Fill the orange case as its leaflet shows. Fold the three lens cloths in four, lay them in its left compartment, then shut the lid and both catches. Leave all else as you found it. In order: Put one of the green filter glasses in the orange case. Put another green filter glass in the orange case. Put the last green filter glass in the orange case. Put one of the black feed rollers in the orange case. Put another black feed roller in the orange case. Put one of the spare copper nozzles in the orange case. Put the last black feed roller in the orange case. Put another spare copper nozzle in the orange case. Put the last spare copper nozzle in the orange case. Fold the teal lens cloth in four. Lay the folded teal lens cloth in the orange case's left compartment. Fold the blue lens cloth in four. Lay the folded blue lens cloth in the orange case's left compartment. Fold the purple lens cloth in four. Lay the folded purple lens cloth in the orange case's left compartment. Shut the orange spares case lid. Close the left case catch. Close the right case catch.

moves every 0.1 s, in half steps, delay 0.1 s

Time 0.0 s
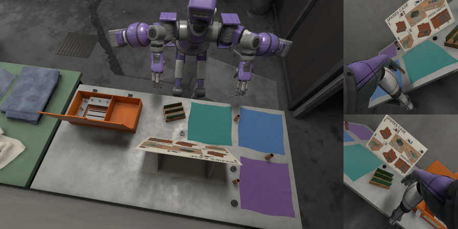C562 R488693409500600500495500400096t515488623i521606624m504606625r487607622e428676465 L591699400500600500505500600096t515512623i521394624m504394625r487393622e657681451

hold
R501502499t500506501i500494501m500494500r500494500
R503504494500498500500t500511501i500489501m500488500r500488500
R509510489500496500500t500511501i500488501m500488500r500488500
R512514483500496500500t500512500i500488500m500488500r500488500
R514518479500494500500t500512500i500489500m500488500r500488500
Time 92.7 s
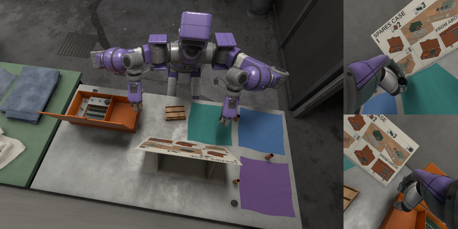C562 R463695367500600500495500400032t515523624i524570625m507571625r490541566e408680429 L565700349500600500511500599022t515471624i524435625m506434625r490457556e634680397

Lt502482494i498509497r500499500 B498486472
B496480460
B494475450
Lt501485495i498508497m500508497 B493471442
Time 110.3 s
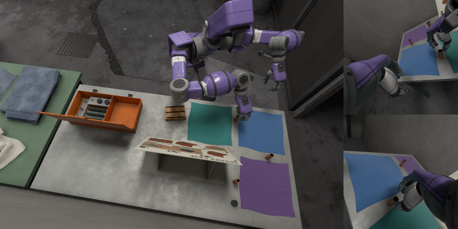C562 R597717365500600500538500407032t515523624i524570625m507571626r490540566e513677375 L636700400500600500469500595033t515477624i524430625m506429625r490460566e681681469

R499512501
R501512501
R501512501
R500512503
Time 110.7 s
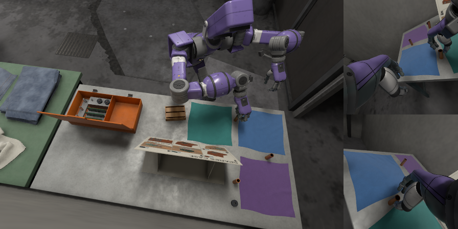C562 R597719365500600500538500407032t515523624i524570625m507571626r490540566e512678375 L636700400500600500469500595033t515477624i524430625m506429625r490460566e681681469

R499512501
R499512501
R499512501
R500512503
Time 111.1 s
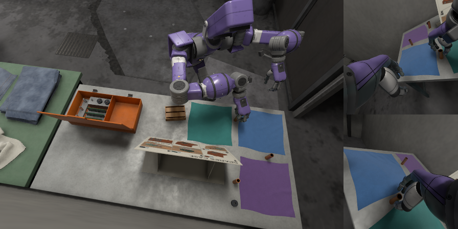C562 R596722365500600500538500407032t515523624i524570625m507571626r490540566e512679375 L636700400500600500469500595033t515477624i524430625m506429625r490460566e681681469

R501512501
R501510501
R500506500
hold
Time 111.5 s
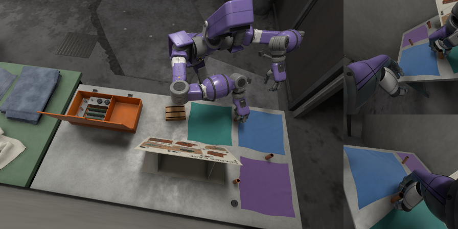C562 R597724366500600500538500407032t515523624i524570625m507571626r490540566e512681375 L636700400500600500469500595033t515477624i524430625m506429625r490460566e681681469

hold
Rt500503500i500498500m500497500
Rt500505500i500495500m500494500
Rt500505500
Rt500505500i500495500m500494500
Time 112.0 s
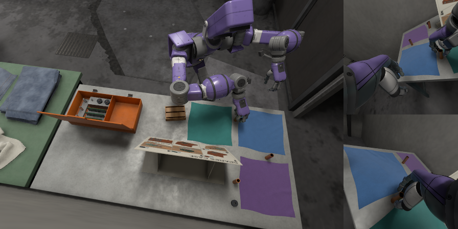C562 R597724365500600500538500407025t515527624i524567625m507567626r490540566e512681375 L636700400500600500469500595033t515477624i524430625m506429625r490460566e681681469

Rt500504500i500495500m500494500
Rt500504500i500495500m500494500
Rt500504500i500495500m500494500
Rt500499500i500495500m500500499
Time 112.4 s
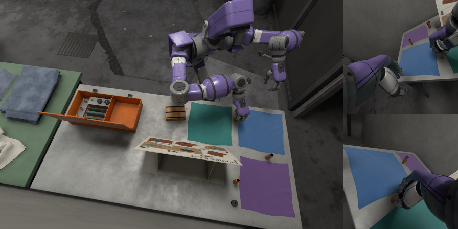C562 R597724365500600500538500407016t515530625i524562625m507561626r490540566e512681375 L636700400500600500469500595033t515477624i524430625m506429625r490460566e681681469

Rt500501500i500497500m500497499
Rt500508498i499498499m499495498r500500499
Rt501515496i499497498m499492497r500500497
hold
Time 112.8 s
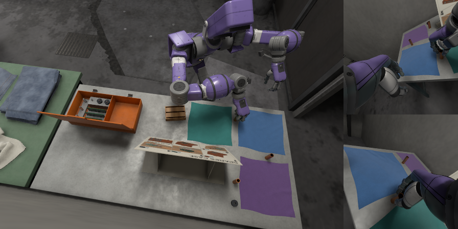C562 R597724365500600500538500407013t515531625i523558625m506560626r490540566e512681375 L636700400500600500469500595033t515477624i524430625m506429625r490460566e681681469

Ri499496499m500492497r500500497
Rr500500497
hold
Rt500512496r500500497
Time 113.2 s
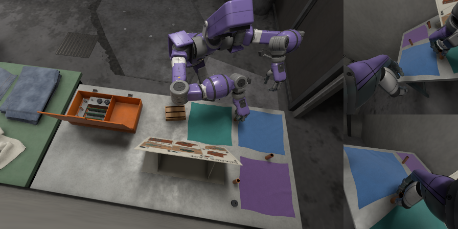C562 R597724365500600500538500407012t516532624i523558625m506560626r490540562e512681375 L636700400500600500469500595033t515477624i524430625m506429625r490460566e681681469

hold
Rr500501497
hold
hold
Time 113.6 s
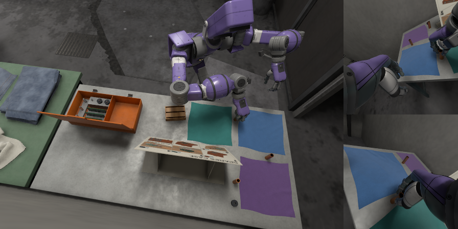C562 R597724365500600500538500407012t516532624i523558625m506560626r490541558e512681375 L636700400500600500469500595033t515477624i524430625m506429625r490460566e681681469

R500488500r500501498
R500474500
R500456500
R496444501
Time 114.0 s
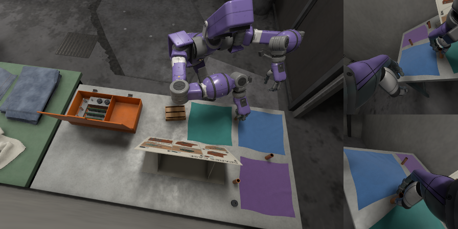C562 R597721365500600500538500407012t516533624i523559625m506560626r490542556e512680375 L636700400500600500469500595033t515477624i524430625m506429625r490460566e681681469

R483440502
R467444500
R446456501500502500500
R429468503t499512497m499491496r500501500
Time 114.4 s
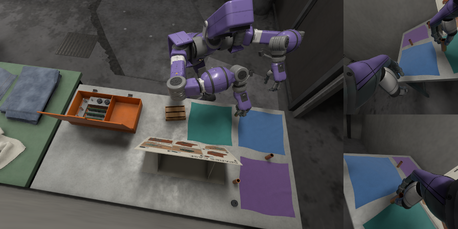C562 R592709366500600500538500407012t516533624i523559625m506560626r490542556e510674376 L636700400500600500469500595033t515477624i524430625m506429625r490460566e681681469

R419476504500502500500
R418478502t499513496i500495498m500490496e421496521
R418478502501502501500t500515495i500494498m500489495e425494525
R418478502t500517495e424498530
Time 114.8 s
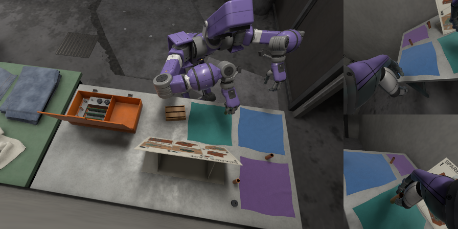C562 R575704366500600499536499407011t515532624i524558625m506560626r490543556e494673379 L636700400500600500469500595033t515477624i524430625m506429625r490460566e681681469

R418478502501502501500t500517494
R418478502t500515495
R418478502500502500500t501516495m499488495
R421478503500504500500i498494498
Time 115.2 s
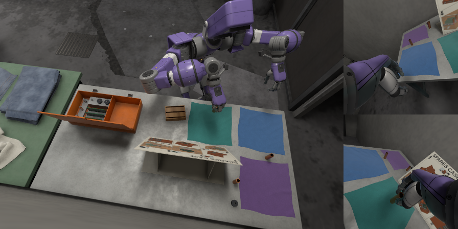C562 R557699367500600500535500406011t514533624i524558625m506560626r490543556e478674386 L636700400500600500469500595033t515477624i524430625m506429625r490460566e681681469

R418478502
R421478503501502501500
R426480503
R436484502t501511497i499497499m500491496
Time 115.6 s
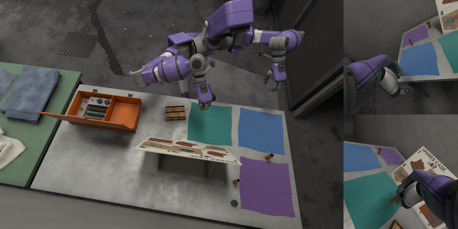C562 R541695367500600500534500406011t514533624i524558625m506560626r490543556e464677396 L636700400500600500469500595033t515477624i524430625m506429625r490460566e681681469

R452488501500502500500
R467492500
R482494501t501512496
R494498500501500501500
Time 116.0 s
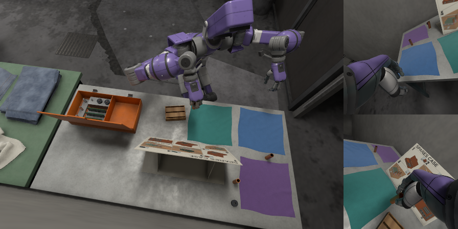C562 R531692368501600500533500406012t515532625i523558625m506560626r490543556e457679402 L636700400500600500469500595033t515477624i524430625m506429625r490460566e681681469

hold
hold
B501500499
B506501492
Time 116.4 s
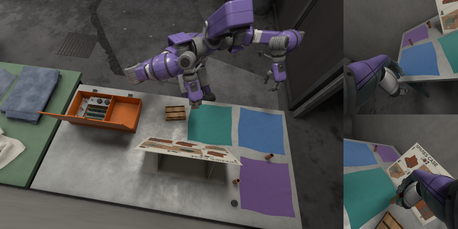C562 R531692368500600500533500406012t515532624i523558625m506560626r490543556e457679403 L636700400500600500469500595033t515477624i524430625m506429625r490460566e681681469

B516503479
B528505464
B539507451
B548507440
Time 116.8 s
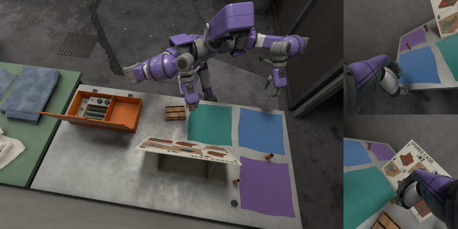C562 R526692363500600500526500403012t515532624i523558625m506560626r490543556e455679403 L633700387500600500476500597033t515477624i524430625m506429625r490460566e683681456

B554508431
B558508427
B557508428
B556508428
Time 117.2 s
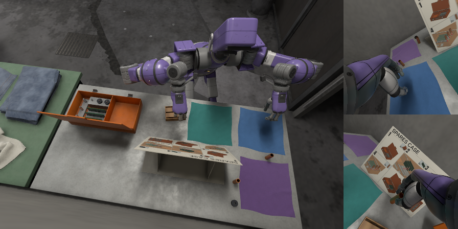C562 R512692350500600500506500400012t515532624i523558625m506560626r490543556e451679404 L621700352500600500496500600033t515477624i524430625m506429625r490460566e684681412

B552508433
B546507441
B536505454
B526504467
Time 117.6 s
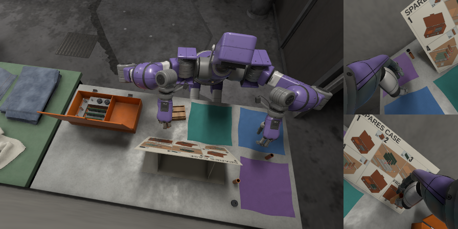C562 R496692341500600500487500401012t515532624i523558625m506560626r490543556e446679405 L604700322500600501515499599033t515477624i524430625m506429625r490460566e676681368

B514502482
hold
hold
hold
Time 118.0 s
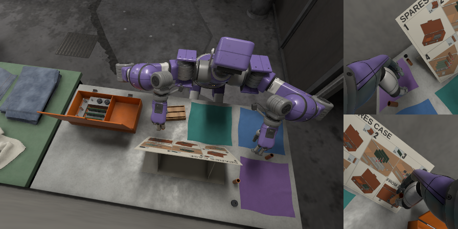C562 R491692339500600500482500402012t515532624i523558625m506560626r490543556e444679406 L599700315500600500520500598033t515477624i524430625m506429625r490460566e671681354

hold
hold
hold
hold
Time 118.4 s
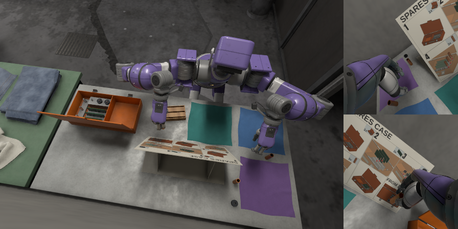C562 R491692339500600500482500402012t515532624i523558625m506560626r490543556e444679406 L599700316500600500519500598033t515477624i524430625m506429625r490460566e672681354

L500502489500504500500t500504500i500496500m500497500
L500502476500508500500t500505500i500495500m500496500
L500504462500514500500m500496500
L499506452500518500500
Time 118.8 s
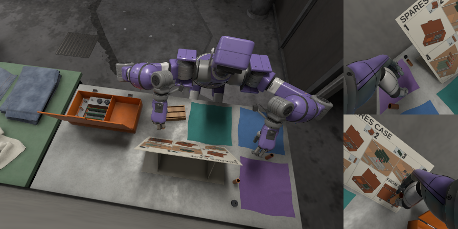C562 R491692340500600500482500402012t515532624i523558625m506560626r490543556e444679406 L599700312500600500524500597040t515480624i524426625m506426625r490460566e672682354

L498506439499522501500
L499508431499524501500
L496508428499526501500
L492508429500526500500
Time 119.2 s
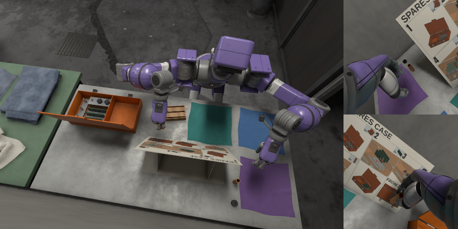C562 R491692340500600500482500402012t515532624i523558625m506560626r490543556e444679406 L598702299500600501539499592042t515482624i524425625m506425625r490460566e670685352

L486508431500526500500e471504475
L477510434499526501500e467502473
L474508437497526500500
L471510437497526500500
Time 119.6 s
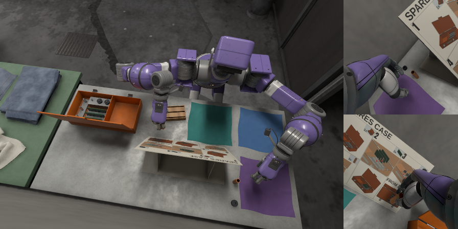C562 R491692339500600500482500402012t515532624i523558625m506560626r490543556e444679406 L595703285500600501556499583042t515482624i524425625m506424625r490460566e664686346

Rm499490495 L469510436499526501500
L470512438500524500500
L467518441500522500500
L464522443497518500500
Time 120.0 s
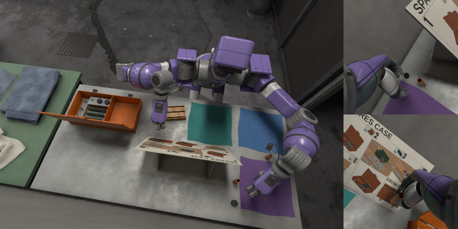C562 R491692340500600500482500402011t515532624i523558625m506559626r490543556e444679406 L588706271500600501571499571042t515482624i524425625m506424625r490460566e652687339

L461528446497512500500
L460532450497506500500
L459542456500504500500
L466546463500504500500
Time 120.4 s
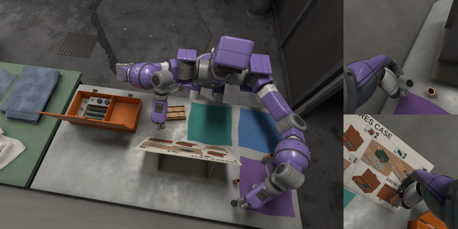C562 R491692340500600500482500402011t515532624i523558625m506559626r490543556e444679406 L580712260500600501577500564042t515482624i524425625m506424625r490460566e638688333

L477550475
L488550487
L495544494497500500500
L497528497e506510500
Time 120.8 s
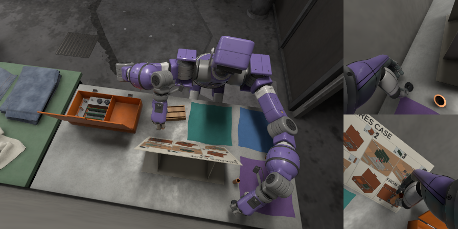C562 R491692339500600500482500402011t515532624i523558625m506559626r490543556e444679406 L576723256500600501578500563042t515482624i524425625m506425625r490460566e630691331

L500516500
hold
hold
hold
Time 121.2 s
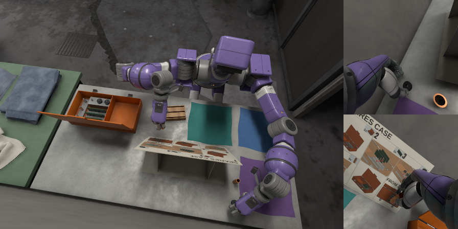C562 R491692340500600500482500402011t515532624i523558625m506559626r490543556e444679406 L576726255500600500578500563042t515482624i524425625m506424625r490460566e631693331

hold
L500502500
L500506500
L500510500
L501512501
Rt499512497m500491496 L501512501
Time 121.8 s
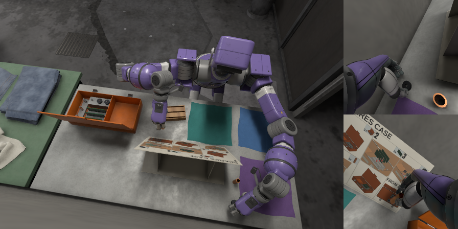C562 R491692340500600500482500402011t515532624i523558625m506559626r490543556e444679406 L576727255500600500578500563042t515482624i524425625m506424625r490460566e631694331

L501512501
L503512500
L503512500
L501512501
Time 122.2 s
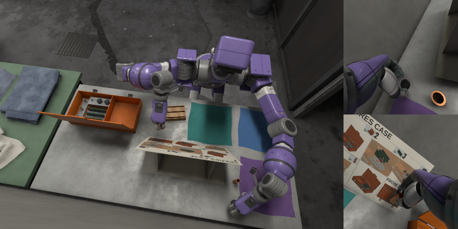C562 R491692340500600500482500402012t514532625i523558625m506559626r490543556e444679406 L576730256500600500578500563042t515482624i524425625m506425625r490460566e632695332

L501512501
L501512501
L500512500
L500512500
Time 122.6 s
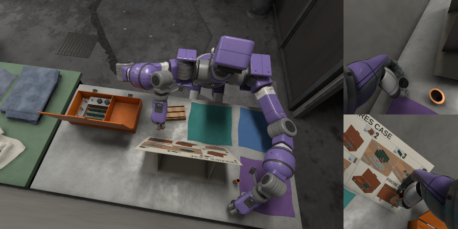C562 R491692340500600500482500402012t514532625i523558625m506559626r490543556e444679406 L576732256500600500578500563042t515482624i524425625m506424625r490460566e633697332

L500510500
L501506501
hold
hold
